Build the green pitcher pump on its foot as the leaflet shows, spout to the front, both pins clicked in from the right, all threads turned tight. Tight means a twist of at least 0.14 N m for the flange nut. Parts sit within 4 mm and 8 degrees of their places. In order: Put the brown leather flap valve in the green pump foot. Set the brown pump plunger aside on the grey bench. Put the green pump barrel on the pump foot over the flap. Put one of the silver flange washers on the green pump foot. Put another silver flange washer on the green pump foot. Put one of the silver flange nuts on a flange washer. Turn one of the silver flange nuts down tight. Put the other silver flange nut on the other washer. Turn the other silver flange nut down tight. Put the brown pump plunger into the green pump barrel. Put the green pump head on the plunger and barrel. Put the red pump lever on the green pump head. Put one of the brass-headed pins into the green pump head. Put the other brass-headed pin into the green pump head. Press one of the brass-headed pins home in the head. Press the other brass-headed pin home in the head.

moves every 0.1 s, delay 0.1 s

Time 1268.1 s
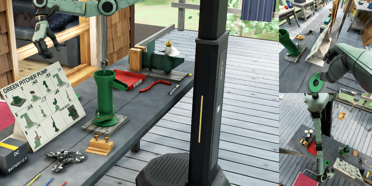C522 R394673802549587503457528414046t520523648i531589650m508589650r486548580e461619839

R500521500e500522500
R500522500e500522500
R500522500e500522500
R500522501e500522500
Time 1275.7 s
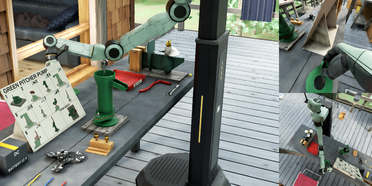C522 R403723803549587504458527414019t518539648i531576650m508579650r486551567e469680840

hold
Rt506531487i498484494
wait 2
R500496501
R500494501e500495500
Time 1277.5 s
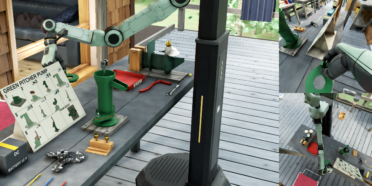C522 R403701803549587504458527414019t519539648i531576650m508579650r486551567e468661840

R500479500e499479500
R500480500e499480500
R500480500e499480500
R500479500e499480500
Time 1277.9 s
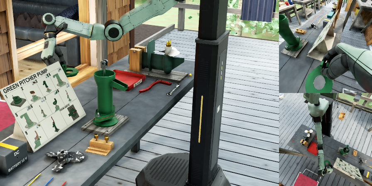C522 R403693803549587504458527414019t519539648i531576650m508579650r486551567e469653840

R500480500e499481500
R501482501e500482500
R501479501e500480500
R500478500e499478500
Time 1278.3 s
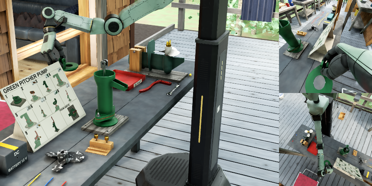C522 R403685803549587504458527414019t519539648i531576650m508579650r486551567e469645840

R500479500e499478500
R500480500e499479500
R500479500e499480500
R500479500e499481500
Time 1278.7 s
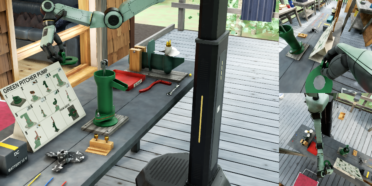C522 R403677803549587504458527414019t519539648i531576650m508579650r486551567e468636840

R501481500e500482500
R501480500e500481500
R500479500e499480500
R500480500e499480500
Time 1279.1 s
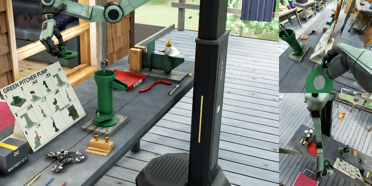C522 R403669803549587504458527414019t519539648i531576650m508579650r486551567e469628840

R500480501e499480500
R500481501t506531488i497483494e500481500
R501481500e500481500
R501480500e500480500
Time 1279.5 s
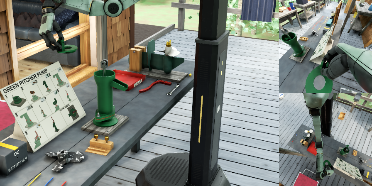C522 R403661803549587504458527414019t519539648i530576650m508579650r486551567e468620840

R500479500e499479500
R500479500e499480500
R500480500e499481500
R501481500e500481500
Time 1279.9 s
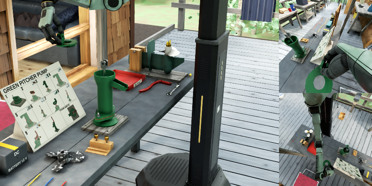C522 R403653803549587504458527414019t519539648i530576650m508579650r486551567e468612840

R501482500e500480500
R500485500e500481500
R500490500e500487500
R501493500e500493500
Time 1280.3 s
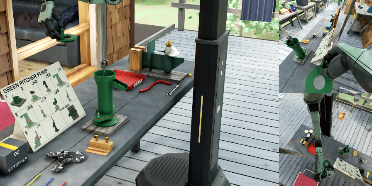C522 R403647803549587504458527414019t519539648i530576650m508579650r486551567e469604840

R501496501
hold
hold
hold
R503496495501506500500
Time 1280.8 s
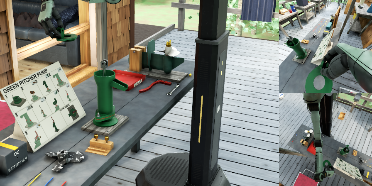C522 R403646803549587504458527414019t519539648i530576650m508579650r486551567e469603840

R507496491501513500500
R510496488500515500500
R511495487500515500500
R512495485500515500500
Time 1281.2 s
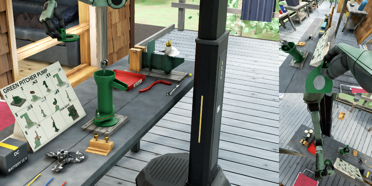C522 R406646799548587496445527421019t519539648i530576650m508579650r486551567e474611840

R512495485500515499500
R513495484501515499500
R513495484501515500500
R514495483500514500500
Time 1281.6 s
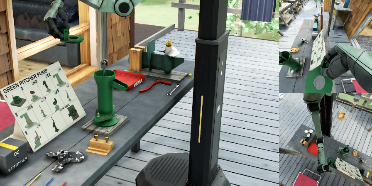C522 R411644792546588485427527437019t519539648i530576650m508579650r486551567e483620838

R515495483500514499500
R515495483500515499500
R515495482500515500500
R516495482500515500500
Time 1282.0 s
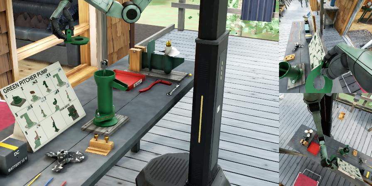C522 R417643784540588474414526455019t519539648i530576650m508579650r486551567e492628835

R517495482500514499500
R518495481500514499500
R518494481500515499500
R518494481500515499500
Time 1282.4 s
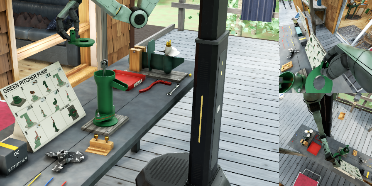C522 R425642774531588464406525479019t519539648i530576650m508579650r486551567e503634830

R518495481500514500500
R519495481500514500500
R520494480500515499500
R521495480500515499500
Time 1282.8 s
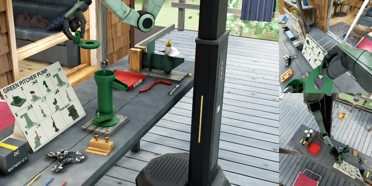C522 R432640766523588458403524499019t519539648i530576650m508579650r486551567e509637826

R521495480500515499500
R521495481500514499500
R521495481500514499500
R521495481500515499500
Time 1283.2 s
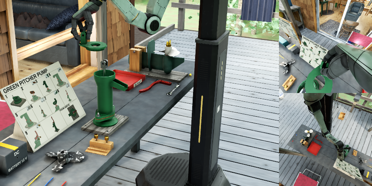C522 R441639757512588454405524521019t519539648i530576650m508579650r486551567e516639821

R521496481500514500500
R519500483499512500500
R515506487499510499500
R508512493500506499500
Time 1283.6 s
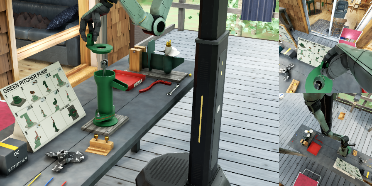C522 R449639748501588452412524541019t519539648i530576650m508579650r486551567e522639815

R503515499500501499500
R500509502499499499500
R500501502
hold
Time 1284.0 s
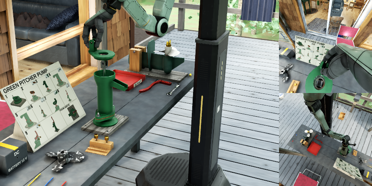C522 R451645747499588452414524546019t519539648i530576650m508579650r486551567e525640816

R501498500499500499500
hold
hold
hold
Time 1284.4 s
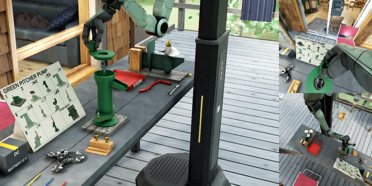C522 R451645746500588452414525545019t519539648i530576650m508579650r486551567e525640816

hold
R501497501
R501497501
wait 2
R501506500499498498500
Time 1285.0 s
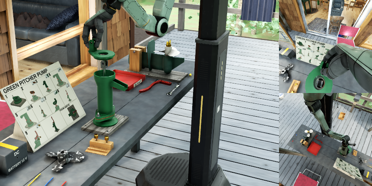C522 R451645747500588452414525545019t519539648i530576650m508579650r486551567e525640816

R502515500498497497500
R502521501499498498500
R501523501
R500523501
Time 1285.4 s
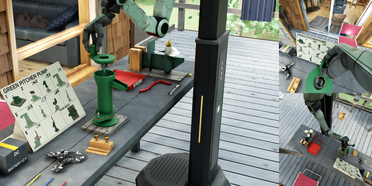C522 R452651746503587451414527543019t519539648i530576650m508579650r486551567e527642819

R500521501
R501517502
R501511502
R501505502
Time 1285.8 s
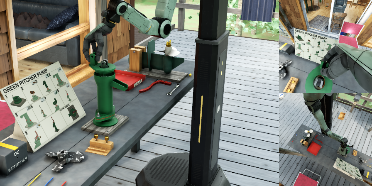C522 R452662746503587451414527542019t519539648i530576650m508579650r486551567e530644822

hold
hold
hold
hold
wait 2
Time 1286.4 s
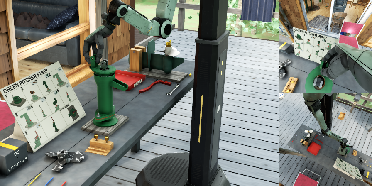C522 R452663746503587451414527543019t519539648i530576650m508579650r486551567e531644823

hold
R500501500499500499500
R500503499499500498500
R500504500t505531488
R500504501
R501504501
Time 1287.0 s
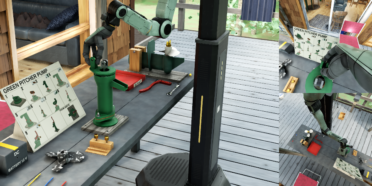C522 R452665746504587451414528542019t519539648i530576650m508579650r486551567e530644823

R501503501500500500500
hold
hold
hold
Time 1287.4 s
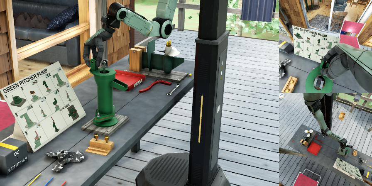C522 R452667746504587451414528542019t519539648i530576649m508579650r486551567e531644824

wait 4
R500501500500500500500t503516495i499491497m500492497
Rt500501500i500499500m500499500
Rt500499500i500501500m500501500
Ri500501500
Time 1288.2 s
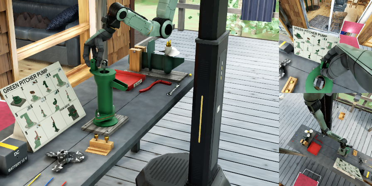C522 R452667746503587451414527542022t519536649i530577650m508580650r486551567e531644824

Rt500500499i500501500m500501500
Ri500501500m500501500
Rt500497500i500505500m500505500
Rt500496500
Ri500503500
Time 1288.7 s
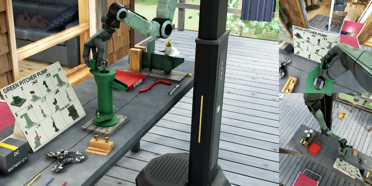C522 R452668746504587451414528542026t519535648i530579650m508582650r486551567e531644824

Rt501496500m500499500r500498505
Rt501498500i500499500r500498506
hold
Rm500499500r500499505
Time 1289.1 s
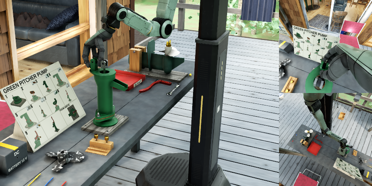C522 R452668746504587451414528542033t519531648i530582650m508584650r486550571e531644824

Rm500499500r500499505
Rm500498500r500499505
Ri501500500
Rr500500502
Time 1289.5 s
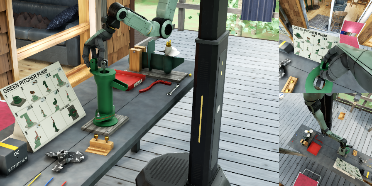C522 R452668746504587451414528542032t519531648i530581650m508582650r486548577e531644824

hold
hold
R501492504
R503484507
R505480509
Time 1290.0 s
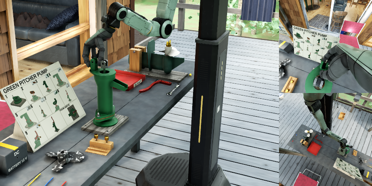C522 R452666747504587451414528543031t519531648i531581650m508582650r486548579e531644824

R505478510
R504479510
R504482508
R502489504
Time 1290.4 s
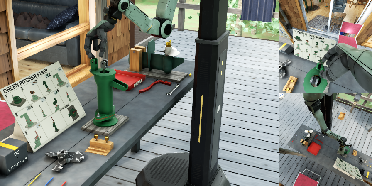C522 R454657751504587451414528543031t519531648i531581650m508581650r486548579e531644824

hold
R500500500
hold
Ri500501500
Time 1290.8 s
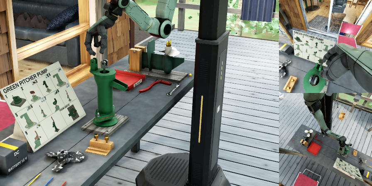C522 R455654752504587451414528543031t519531648i531581650m508581650r486548579e530644824

Rt500495501i499507502m500496498
Rt500482503i496521503m499481484
Rt500472502i494530501m499471461
Rt501464498i492530498m500477449
Rt500473496i493522496m501493463
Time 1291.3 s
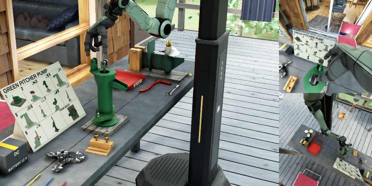C522 R455654752504587451414528543053t519509651i526607652m506555620r486548579e530644824

Rt500484497i495513497m501499483
Rm501500494
Rm500500495
hold
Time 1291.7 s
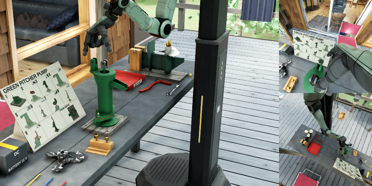C522 R455654752504587451414528543082t519487647i520625648m508552592r486548579e530644824

Rt500501500i499495501
R501492501t500504501i499491501
R501481503501500500500t500507501i500489501
R500490515503500501500t500509501i500490501
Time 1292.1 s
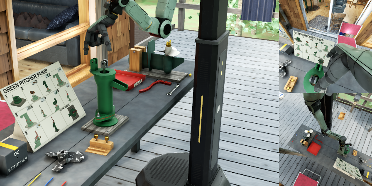C522 R455652752504587451414528543076t519489648i519617650m508553589r486548579e530644823

R499511530504501502500t500510500i500490500
R498523540505501503500t500511500i500490500
R497524543505501503500t500511500i500489495
R496524544505501502500t500510500i500490490
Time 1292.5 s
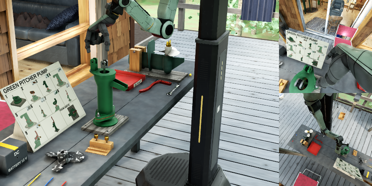C522 R454656766500590457413522545057t520503649i519604650m508553589r486548579e533646829

R495523543506501502500t500510495i501490485
R495523543506501502500t501511487i503491485
R496522544505501502500t501510484i502491491
R497522544505501501500t502508485i502491496
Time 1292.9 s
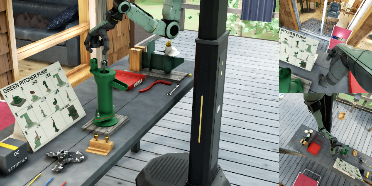C522 R451667786497593464413516547034t521517640i522589632m508553589r486548579e542649840

R497522545505501501500t501508491i500497499
R498522545505501501500t501509496i501496500
R499522543505501501500t499501501i500497499
R500522543506501501500t500495502i500499500
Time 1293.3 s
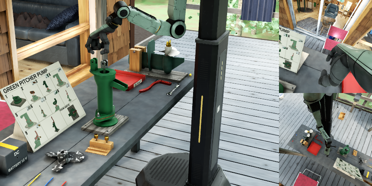C522 R450677807496595471414512549021t522528629i523583630m508553589r486548579e551651848

R501522544506501501500t500497499i500499500
R501523544505501500500t501503498
R501523544505502500500t501503498
R501524543505502500500t500505500
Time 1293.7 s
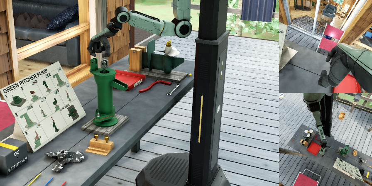C522 R450687827496597478414508551021t522526629i523582630m508553589r486548579e559651852

R501524542505501500500t500503500i500497499
R500523539505500500500t501509498i502490497m500500497r500501497
R499522535505501500500t500501500i500501500m500499500r500500501
R498519529504501500500t500500501m500500501r500500501
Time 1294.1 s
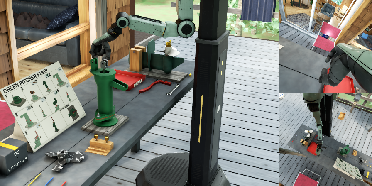C522 R450697845496599484415505552012t523533627i524576629m508553588r486549578e565650851

R495517524504501500500
R495511515
hold
R500500500
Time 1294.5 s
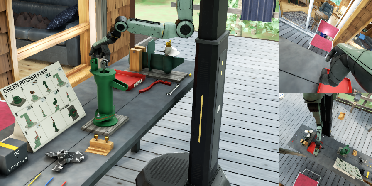C522 R448704854497599488415504553017t522531629i523582630m508553589r486548580e564650850

hold
hold
B497500500
B489500500
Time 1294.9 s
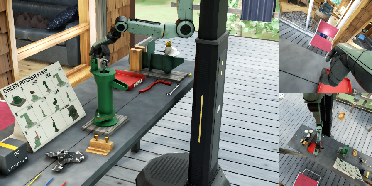C522 R448703854496599488415503553017t522531629i523582630m508553589r486548580e564650850

B480500500
B471500500
B463500500
B455500500
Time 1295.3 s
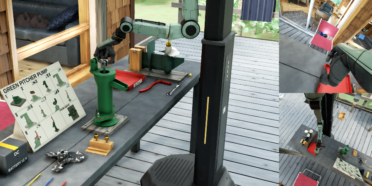C522 R457704850497599488415503553017t522531629i523582630m508553589r486548580e572650847

B450500500
B445500500
B443500499
B441500499
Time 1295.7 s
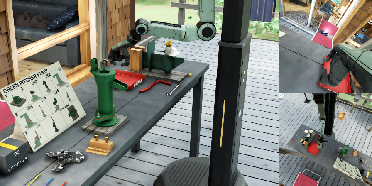C522 R478704840496599488415503553017t522531629i523582630m508553589r486548580e592650838

B441500500
B443500500
B447500500
B452500500
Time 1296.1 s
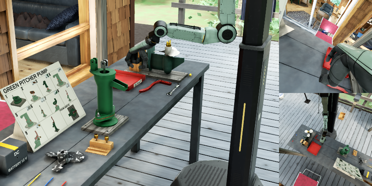C522 R502703830496599488415503553017t522531629i523582630m508553589r486548580e616650827

B459500500
B465500500
B474500500
B483500500
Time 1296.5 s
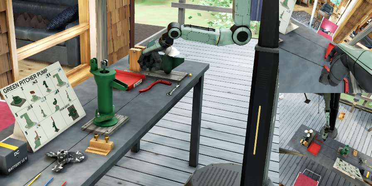C522 R519703823496599488415503553017t522531629i523582630m508553589r486548580e633650819

B492500500
hold
hold
hold
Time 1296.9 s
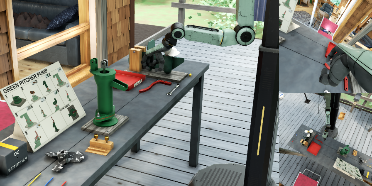C522 R521703821496599488415503553017t522531629i523582630m508553589r486548580e637650818

hold
hold
hold
hold
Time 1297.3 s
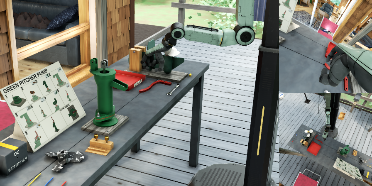C522 R521703821496599488415503553017t522531629i523582630m508553589r486548580e637650818

R497506511501500500500
R495512522502501499500
R494517529503501499500
R492519535504501499500
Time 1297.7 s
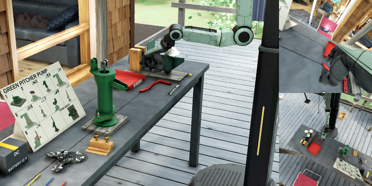C522 R519707828497599490416503554017t522531629i523582630m508553589r486548580e636650817

R492521538505501499500
R493521539505501499500
R495520537504501499500
R496519533504501499500
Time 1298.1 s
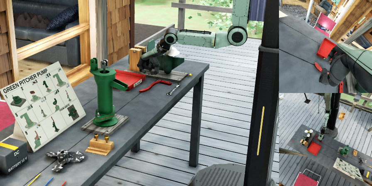C522 R516717845499600496416501555017t522531629i523582630m508553589r486548580e629651817

R497519524
R498520515503500500500
R499519507
R500517502
